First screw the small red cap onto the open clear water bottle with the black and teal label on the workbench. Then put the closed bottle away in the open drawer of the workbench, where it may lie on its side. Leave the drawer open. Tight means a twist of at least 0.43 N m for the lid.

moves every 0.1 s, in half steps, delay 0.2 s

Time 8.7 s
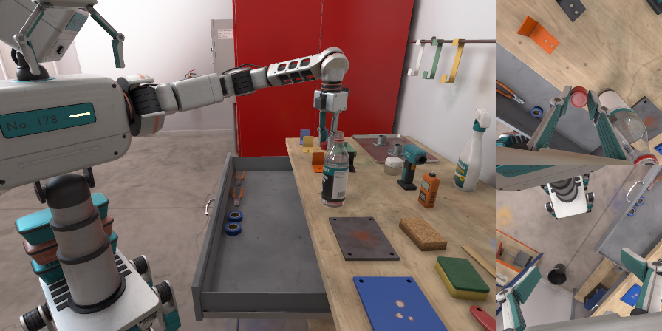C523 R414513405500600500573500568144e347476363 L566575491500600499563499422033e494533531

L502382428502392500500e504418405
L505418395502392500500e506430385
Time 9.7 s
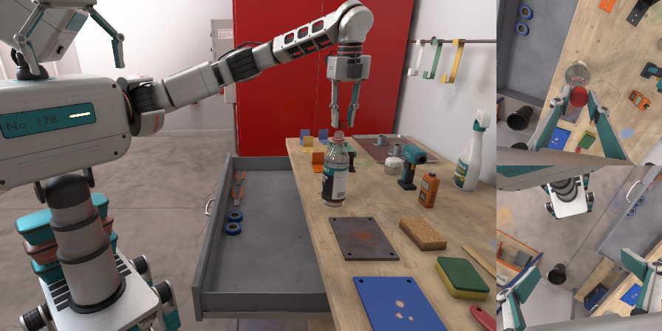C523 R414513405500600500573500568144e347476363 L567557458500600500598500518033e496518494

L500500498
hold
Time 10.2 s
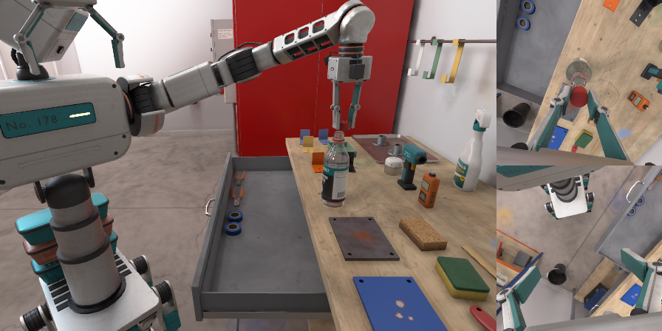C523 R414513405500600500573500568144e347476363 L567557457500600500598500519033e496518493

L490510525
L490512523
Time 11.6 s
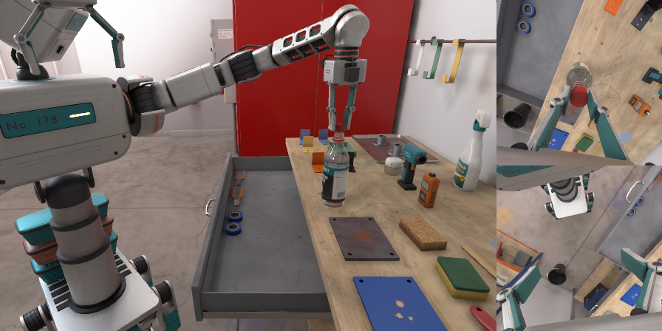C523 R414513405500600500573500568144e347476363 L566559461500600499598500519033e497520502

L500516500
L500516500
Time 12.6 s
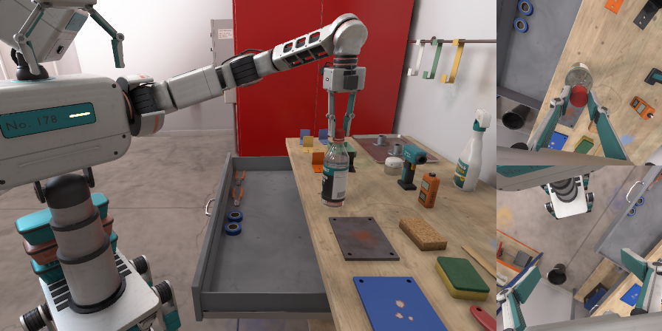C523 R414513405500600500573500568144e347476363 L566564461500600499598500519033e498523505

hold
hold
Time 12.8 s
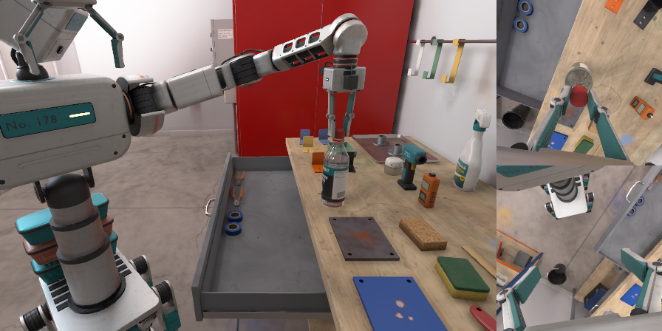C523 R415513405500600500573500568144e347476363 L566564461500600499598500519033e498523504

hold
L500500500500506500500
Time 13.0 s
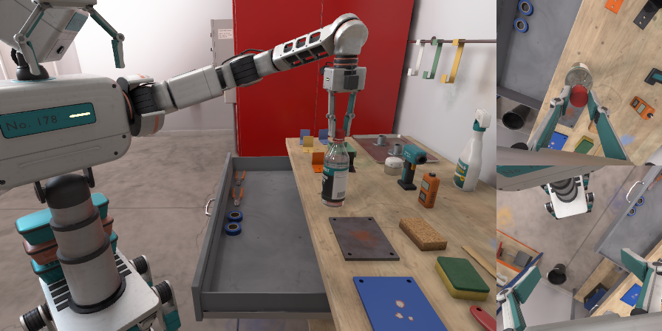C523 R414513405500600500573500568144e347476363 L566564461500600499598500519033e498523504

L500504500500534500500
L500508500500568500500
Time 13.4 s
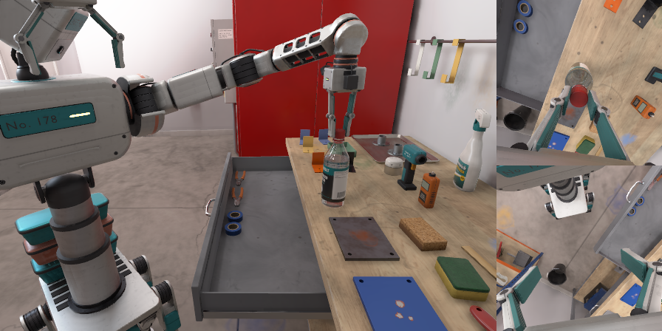C523 R414513405500600500573500568144e347476363 L566564461500600499600500505033e498523505

L500512500502614502500
L500512500502614502500
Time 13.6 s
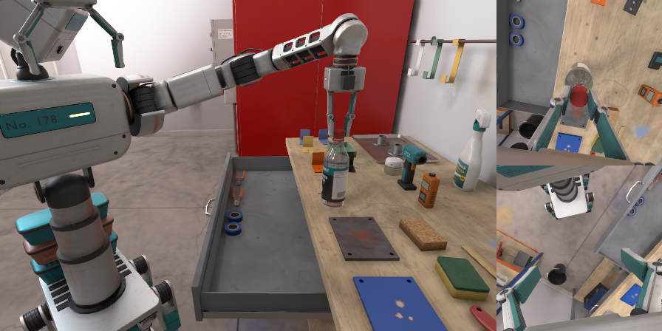C523 R414513405500600500573500568144e347476363 L566564461500600499599500484033e497522505

L500512500500614502500
L500512502500616502500
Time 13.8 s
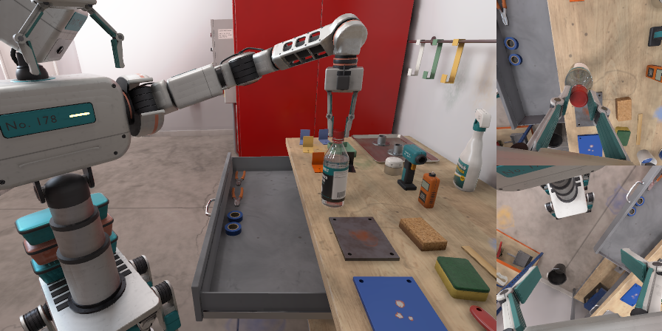C523 R414513405500600500573500568144e347476363 L566564461500600500585499448033e497521505

L500512502502616502500
L500510502502616502500
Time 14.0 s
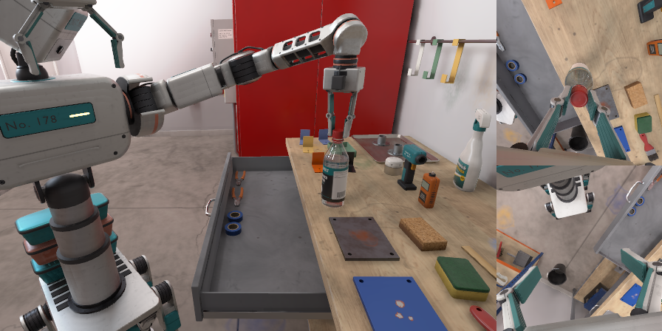C523 R414513405500600500573500568144e347476363 L566564461500600499571499429033e497521505

L500512502502616502500
L500512502500616502500
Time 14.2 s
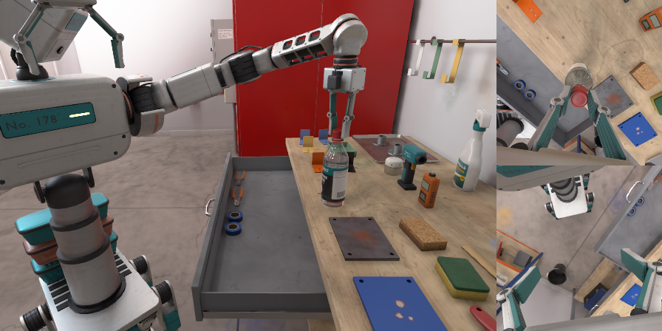C523 R414513405500600500573500568144e347476363 L566564461500600499545499411033e497520505

L500512502500614502500
L500512502502614502500
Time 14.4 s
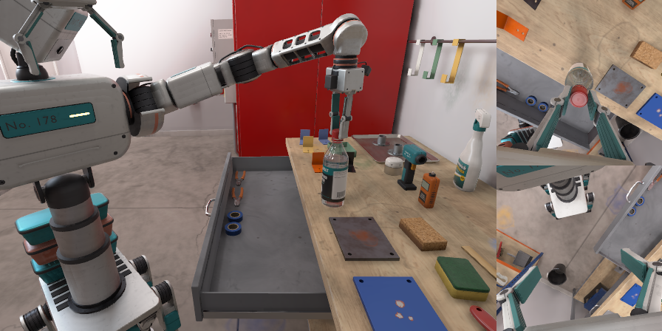C523 R414513405500600500573500568144e347476363 L566564460500600500515500401033e497519504

L500512502502614502500
L500512502502616502500
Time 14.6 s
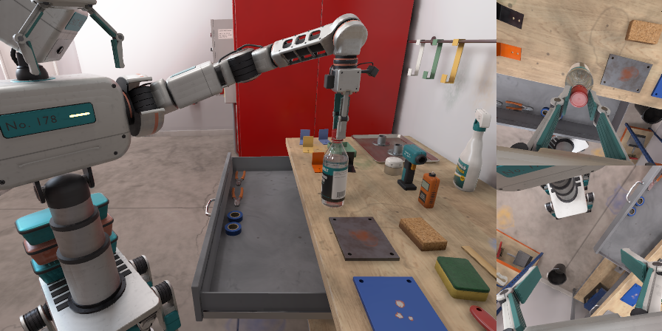C523 R414513405500600500573500568144e347476363 L566564460500600499484500401033e496519504

L500512504500616502500
L500512504500616502500
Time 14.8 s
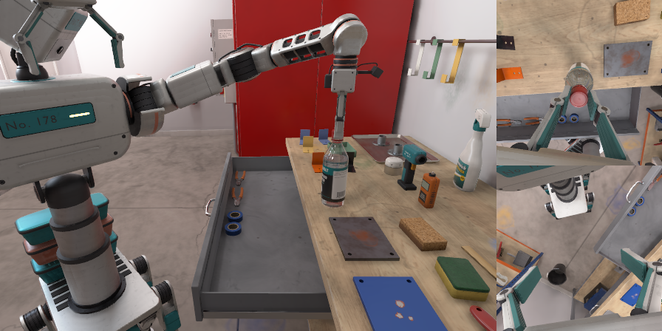C523 R414513405500600500573500568144e347476363 L566564460500600500455500411033e496518504

L500512504502616502500
L500512502502616502500
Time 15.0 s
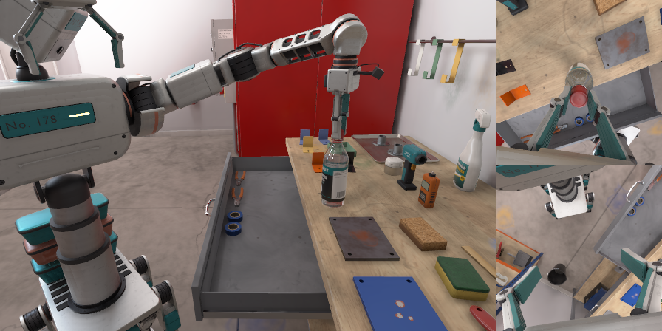C523 R414513405500600500573500568144e347476363 L566564460500600500429500430033e496518505

L500512502502614502500
L500514504502614502500
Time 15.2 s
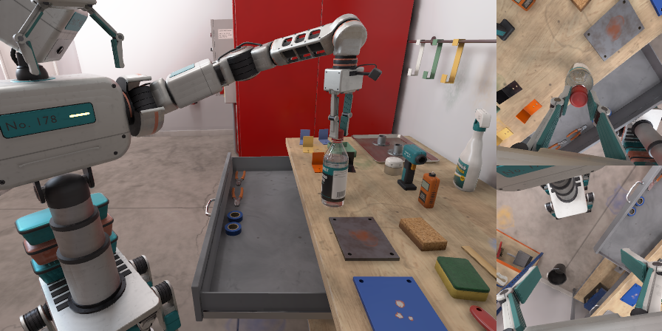C523 R414513405500600500573500568144e347476363 L566564460501600499411500455033e496517505

L500512504502614502500
L500512504502616502500
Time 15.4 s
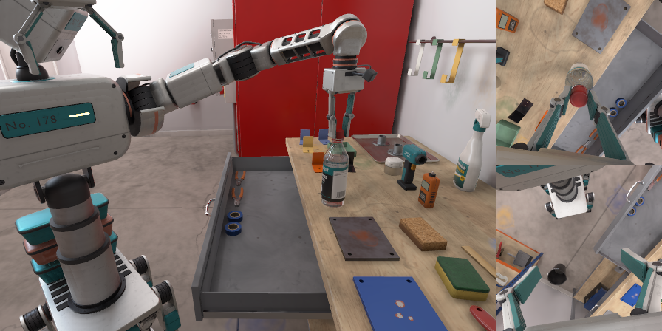C523 R414513405500600500573500568144e347476363 L566564460501600500401501485033e496517505

L500514504502616502500
L502514504502616502500
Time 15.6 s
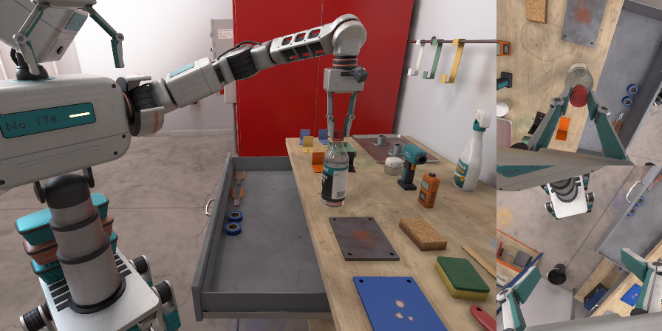C523 R414513405500600500573500568144e347476363 L565564460501600499401501516033e496516505

L502512504502616502500
L502512504502616502500
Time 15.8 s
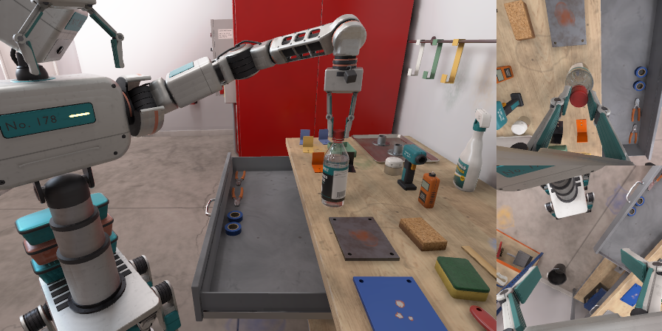C523 R414513405500600500573500568144e347476363 L565564460501600499411501546033e495516505

L502512504502600502500
L502512504502566500500
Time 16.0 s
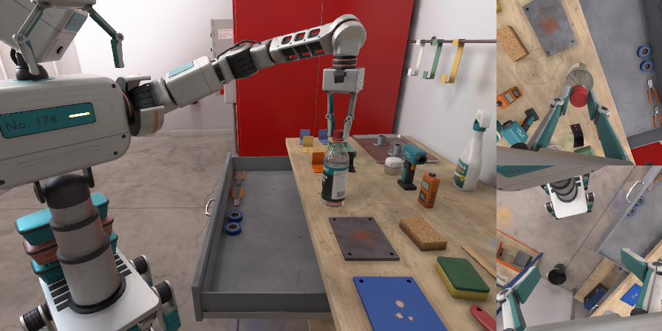C523 R414513405500600500573500568144e347476363 L565564460501600499430501571033e495516505

L502512504
hold
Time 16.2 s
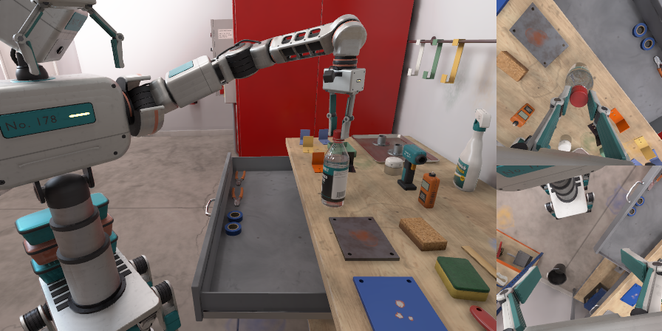C523 R414513405500600500573500568144e347476363 L565564460500600500452500588033e495515504

hold
hold
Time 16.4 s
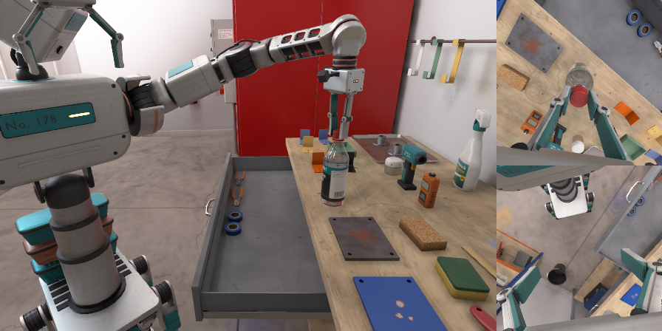C523 R414513405500600500573500568144e347476363 L565564461501600500459500591033e495515505

hold
L502500500500496500529
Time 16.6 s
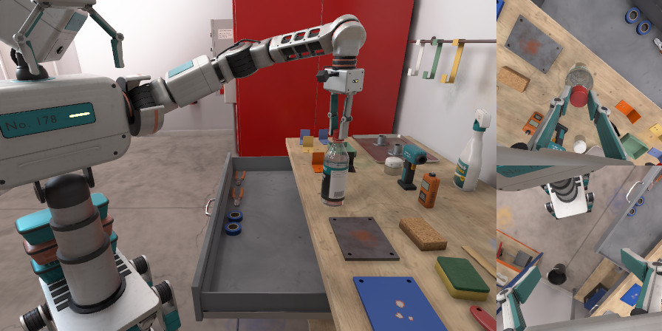C523 R414513405500600500573500568144e347476363 L565564461501600500460500592033e495515505

L502500500500490500540
L504500500500464500540
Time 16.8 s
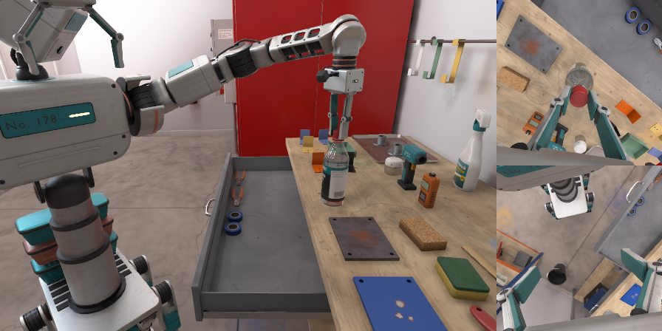C523 R414513405500600500573500568144e347476363 L565564461501600500460500592033e495515505

L502498500498438502540
L500500500494422505524
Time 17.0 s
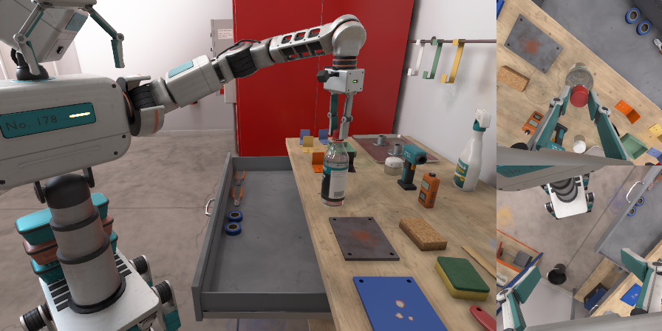C523 R415513405500600500573500568144e347476363 L566565461501600500457500591054e495515505

L498508498489418511522
L500520498476428520500
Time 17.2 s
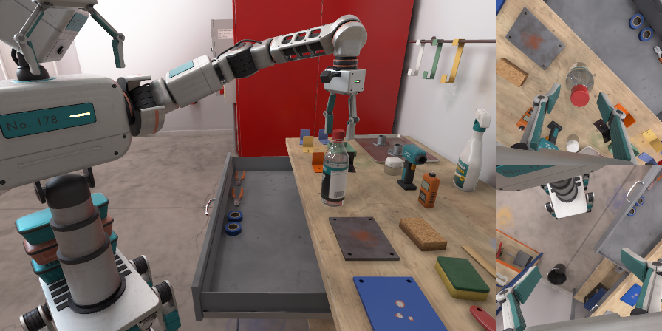C523 R414513405500600500573500568144e347476363 L566564461500600500442500581075e495515504

L498530496460438530507
L498542496449448531500
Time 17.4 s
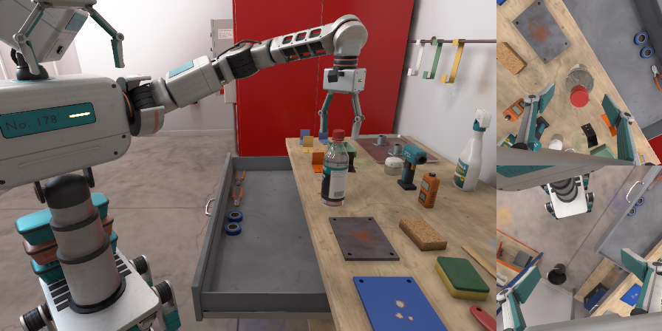C523 R414513405500600500573500568144e347476363 L566565460498600496425501566095e496517505

L498550496442452529508
L500558496440454527500
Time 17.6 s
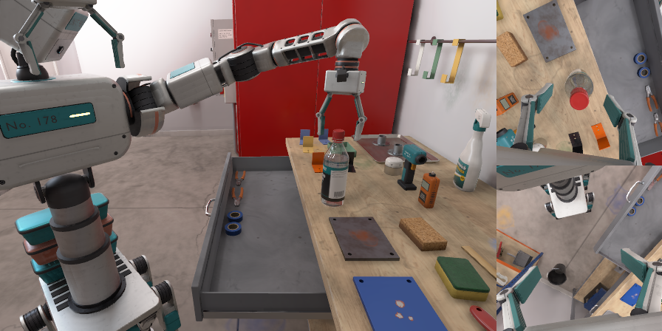C523 R414513405500600500573500568144e347476363 L565568460491598484415501553102e497521508

L501562494438452524500
L501566494435452520500
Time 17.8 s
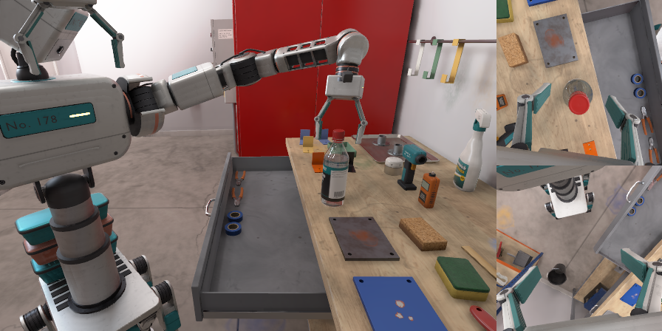C523 R414513405500600500573500568144e347476363 L565572460487594468409501541110e498527515

L502570496433452514500
L502572496430452508500
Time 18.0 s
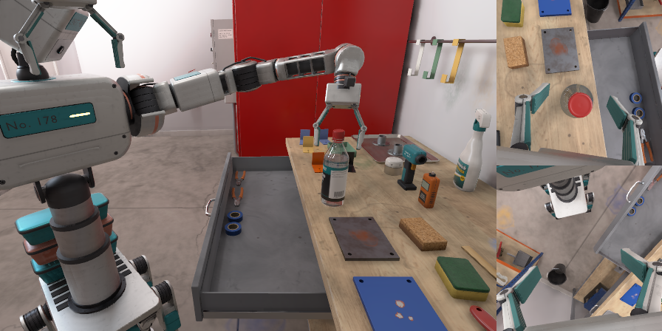C523 R414513405500600500573500568144e347476363 L565579459486584448403500526110e497535524

L502572498430452504500
L502570498434454502500
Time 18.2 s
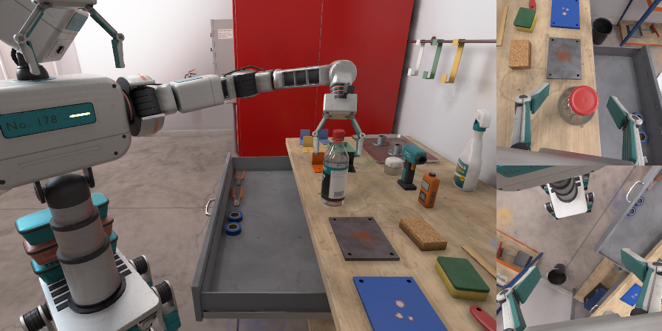C523 R414513405500600500573500568144e347476363 L565583458490576436401501516110e494542536

L504568500438456499488
L504560502449462496500
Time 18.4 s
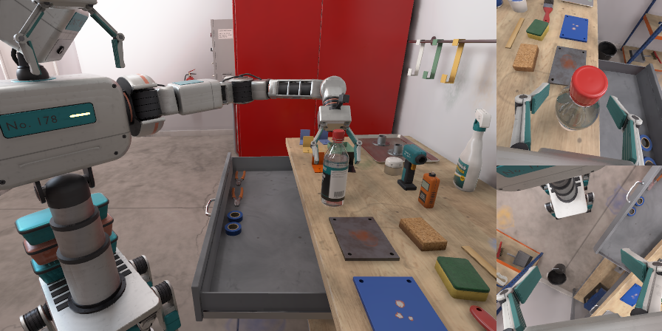C523 R414513405500600500573500568144e347476363 L565589458498563422400501504110e489548545

L505550506462470497460
L503532506478480498460
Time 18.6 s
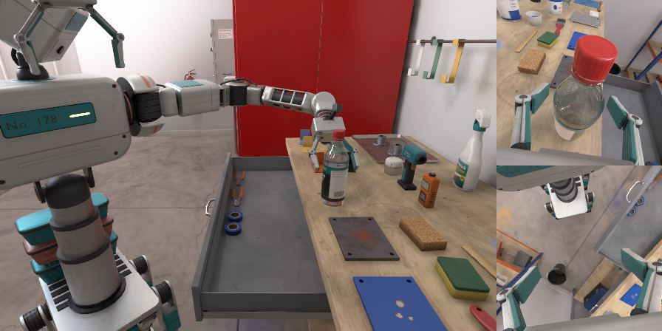C523 R414513405500600500573500568144e347476363 L566595458509546412401501490110e485550551

L502518502488488499460
L498510500496496500460
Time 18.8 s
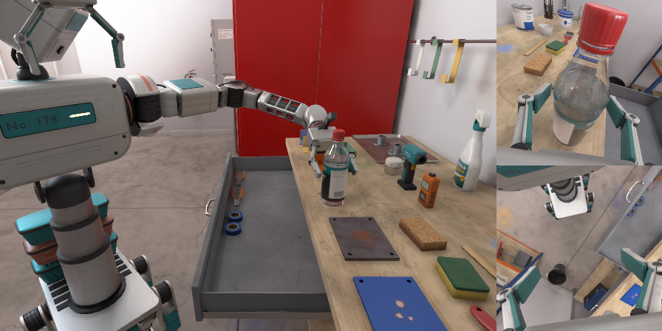C523 R414513405500600500573500568144e347476363 L566598458514540409401500484082e483550554

L498512500500500500490
L498512500500500500490
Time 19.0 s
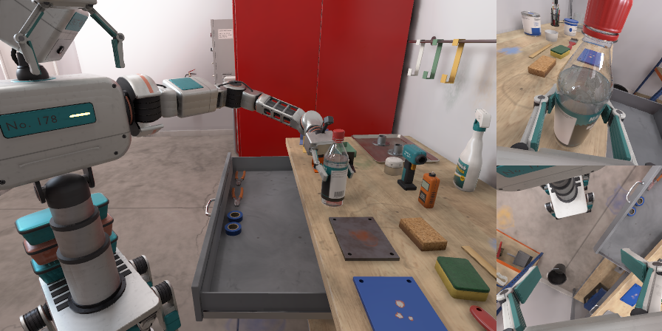C523 R414513405500600500573500568144e347476363 L566598458518536409402501481069e483550554

L498512500502500500490
L498512498502500500490
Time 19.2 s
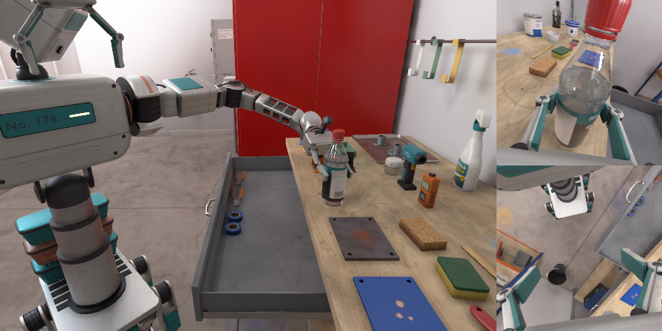C523 R414513405500600500573500568144e347476363 L566598458518536409402500481068e482550555

L498512498502500500490
hold
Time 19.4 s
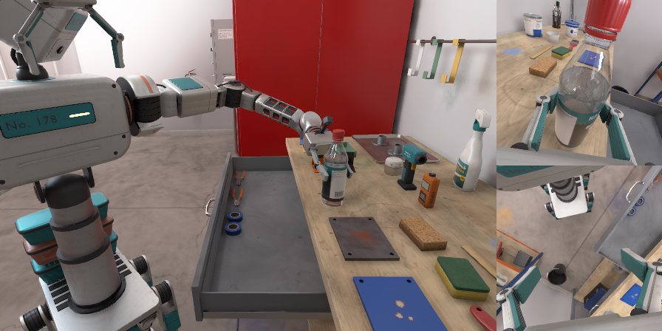C523 R414513405500600500573500568144e347476363 L566598458518536409402500481067e482550555

hold
hold
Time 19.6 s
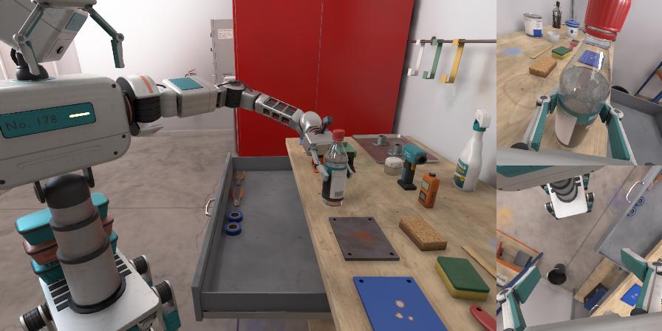C523 R414513405500600500573500568144e347476363 L566598458518536409402500481067e482550555

hold
R519514506504514498493 L498492498
R537528515510528495481 L492472497502504500500
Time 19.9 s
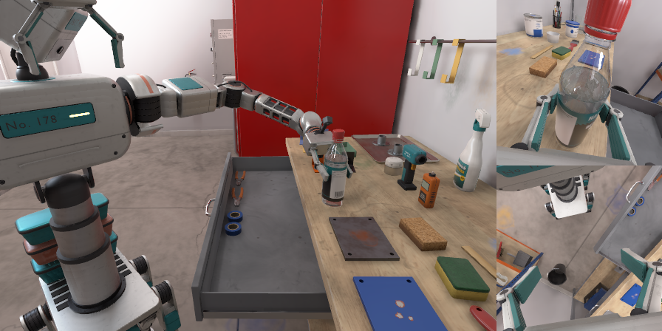C523 R414513405500600500573500568144e347476363 L566598458518536409402500480066e482550555

R560546523513546491500 L469450491506512499500
R573556528517558488485 L440434485512522497500
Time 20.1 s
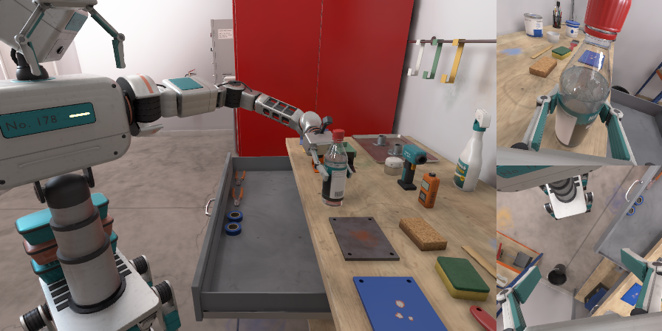C523 R417514406501600502577498564129e349477362 L566598458518537409402501481066e482550555

R579564531521566486500 L402450477520534494500
R585566533523570486490 L373474473525544492500
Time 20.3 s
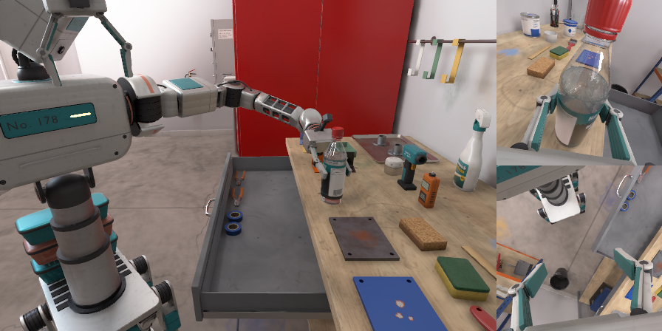C523 R422519408504600505585494552114e353481361 L563593457514539409401501485066e481550557

R589568534525572488500 L355498469529552489500
R591568534529572491490 L347506467529556489500
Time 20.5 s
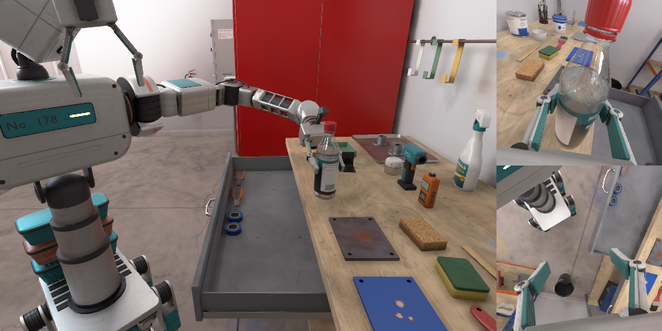C523 R429524411509599510593488535104e357486359 L554590455506545411400504496066e479549558

R590570536531570491500 L341510468531558489500
R587570534534570493490 L341512470531558491500
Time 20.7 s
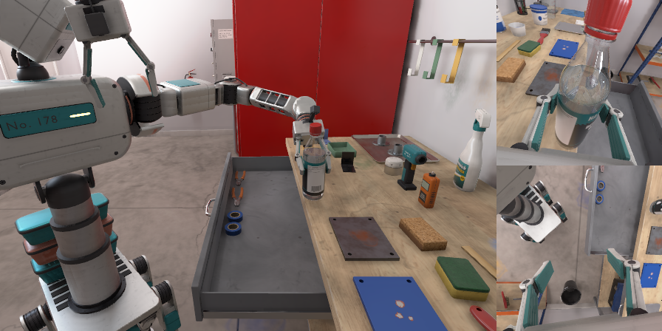C523 R436529413514598514598484515094e361491357 L542591453494552415401507511066e479548559

R589570534534570493500 L341514468531558491500
R589568534534568495490 L343514470531558491500
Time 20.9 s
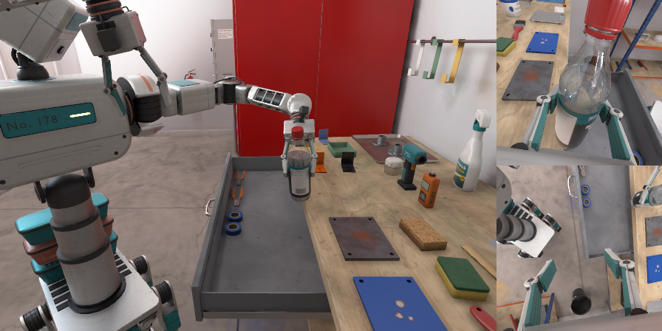C523 R443535416519596520598482494083e365496356 L529592450483560422404508526066e479548559

R589568534536568499500 L343512470531558491500
R589568534538566501491 L347512469531556491500
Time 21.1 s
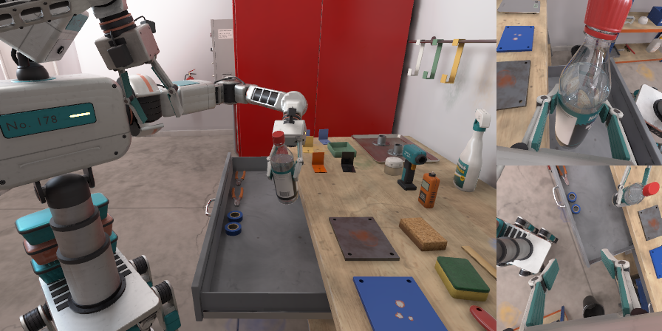C523 R450540419524594524595483474073e369502355 L517593448474567430409507541066e480548558

R587566532540564500500 L361510472529550491500
R583564531538560501496e526556496 L381508476523544492500e534494453
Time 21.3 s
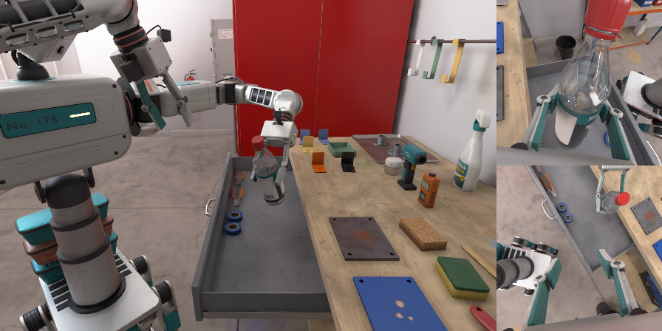C523 R457546422528592528589487456064e373508355 L505595445466573441417505555066e482548555

R569552526532550501500e532572499 L410506484518534494500
R552538520524538500500 L435502490512524497500
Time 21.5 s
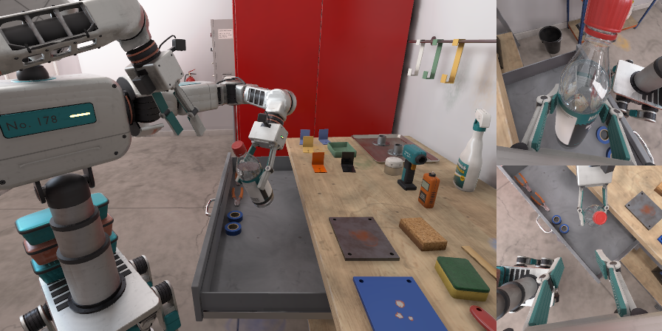C523 R464551424533589533580493440060e376513355 L495596443461578452424502565066e485548551

R531524513516524499500 L463502495508514497500
L482498496
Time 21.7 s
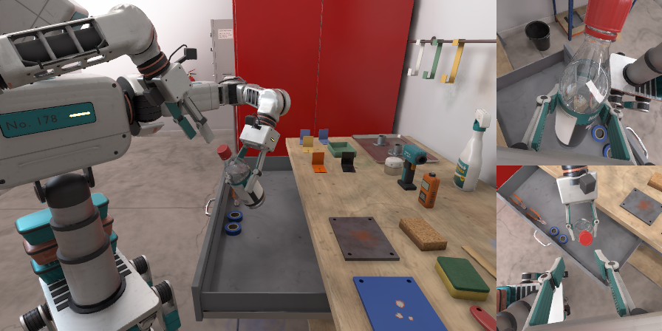C523 R469554426536586536572498431060e379518355 L489596442458580458430501571066e487547548

hold
L496496500
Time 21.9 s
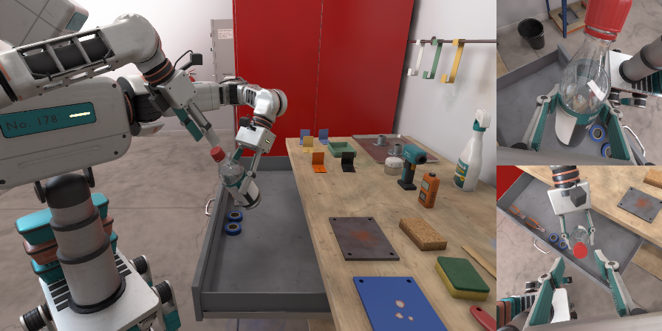C523 R471556427538585536569500427060e379521355 L487597441457581460432500573066e487547547

hold
hold
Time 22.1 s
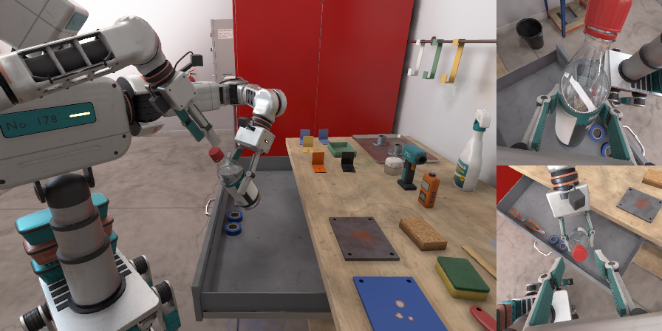C523 R471556427539585536568500427060e379521355 L486597441457581460432500573066e488547547

R504514502
R509528507500500500497
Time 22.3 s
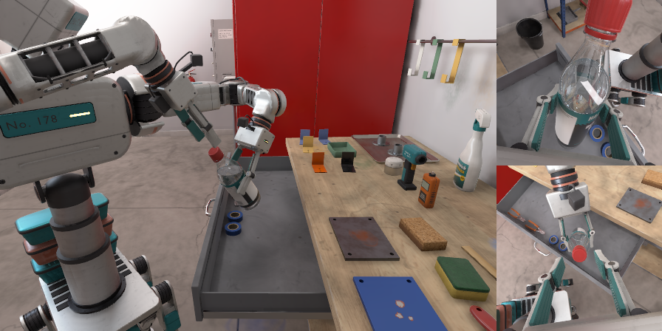C523 R471556427539585537568500427060e379521355 L486597441457581460432500573066e488547547

R515546513
R517554515502500500500
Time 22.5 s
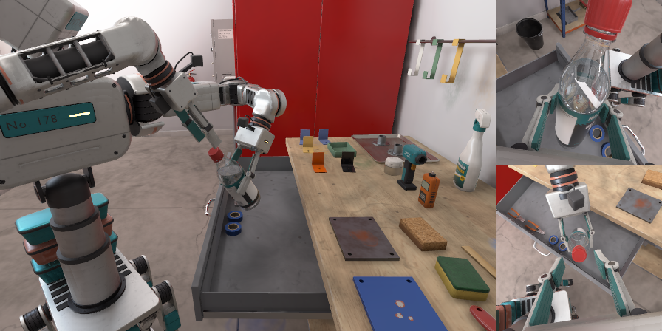C523 R471557427539585537568500427060e380522355 L486597441457581460432500573066e488547547

R515548515
R511536511502500498500
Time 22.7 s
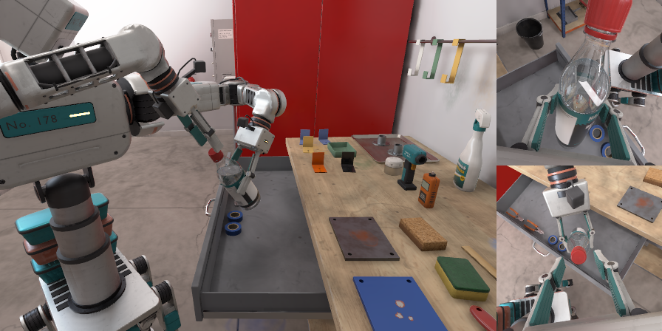C523 R473562428539585537568500427057e381525356 L486597441457581460432500573066e488547547

R507522507
hold
